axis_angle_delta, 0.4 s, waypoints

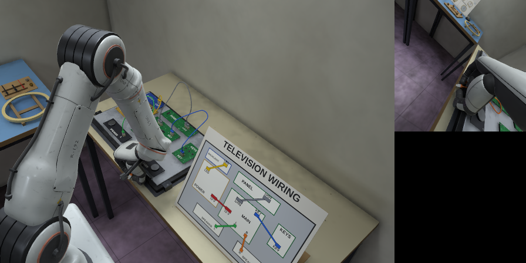R 420 328 1, 6 4 -100, -14 99 3, 6, tips 24 47 154, 25 87 156, 9 62 106, -14 57 94, -31 55 84. Base. Camera 88 -459 967, 46 58 -67, 78 -62 0

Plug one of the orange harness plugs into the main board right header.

position: 0.1 0.4 0.0; rotation: 0.09 0.06 0.99 2.5; gripper: 0.0; thumb: 0.0 0.5 0.0; index: 0.0 -0.5 0.0; middle: 0.0 0.0 0.0; ring: 0.0 0.0 -0.1; little: 0.0 0.0 0.0
base: 0.0 0.0 0.0
